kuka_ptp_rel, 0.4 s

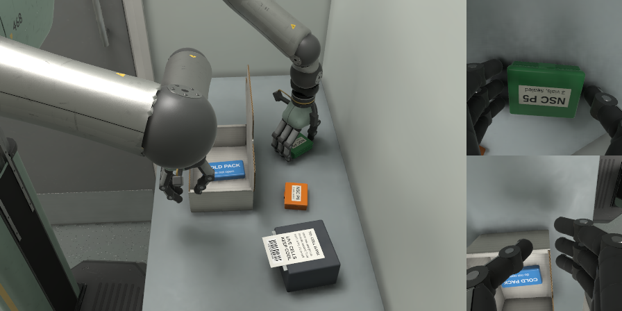R joints 78 12 -112 108 -70 -19 0, 362 -16 141, 0 0 -100, -100 -9 0, 23, tips 0 -22 145, 23 19 146, 0 19 146, -23 19 146. L joints 70 14 -126 37 -48 18 -14, 618 263 19, -2 0 -100, 76 65 -1, 86, tips 0 52 145, 23 -51 147, 0 -51 147, -23 -51 147. Torso joints 901. Base. Camera 508 -710 932, -5 71 -70, 100 5 -2

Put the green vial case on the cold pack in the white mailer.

R: GRIP(23.9)
L: PTP_REL {A1 -0.11, A2 -0.01, A3 -0.03, A4 -0.10, A5 0.09, A6 0.02, A7 -0.02}
L: GRIP(73.0)
L: SET_thumb({thumb_x 0.0, thumb_y -7.0, thumb_z -0.1})
L: SET_index({index_x 0.0, index_y 8.4, index_z 0.0})
L: SET_middle({middle_x 0.0, middle_y 7.8, middle_z 0.0})
L: SET_ring({ring_x 0.0, ring_y 7.4, ring_z 0.0})
